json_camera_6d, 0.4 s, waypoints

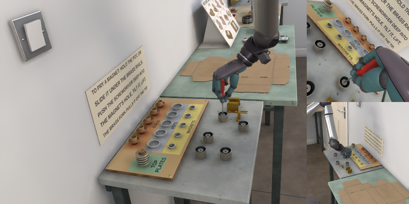R 236 -12 1025, 1 90 44, -100 -1 3, 0, tips 16 44 123, 24 52 125, 4 45 122, -10 42 56, -22 42 51. Base. Camera 554, -15 -88 -44
{"arm": {"position": [0.236, -0.012, 1.025], "rotation": [-0.032, 0.442, -0.896, -0.999, -0.008, 0.031], "gripper": 0.000, "thumb": [0.016, 0.044, 0.123], "index": [0.024, 0.052, 0.125], "middle": [0.004, 0.045, 0.122], "ring": [-0.010, 0.042, 0.056], "little": [-0.022, 0.042, 0.051]}, "base": [0.000, 0.000, 0.000]}

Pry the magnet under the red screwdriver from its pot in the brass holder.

{"arm": {"position": [0.260, -0.058, 1.028], "rotation": [-0.152, 0.453, -0.878, -0.988, -0.053, 0.144], "gripper": 0.000, "thumb": [0.018, 0.063, 0.114], "index": [0.020, 0.041, 0.120], "middle": [0.005, 0.041, 0.119], "ring": [-0.010, 0.043, 0.056], "little": [-0.021, 0.041, 0.052]}, "base": [0.000, 0.000, 0.000]}
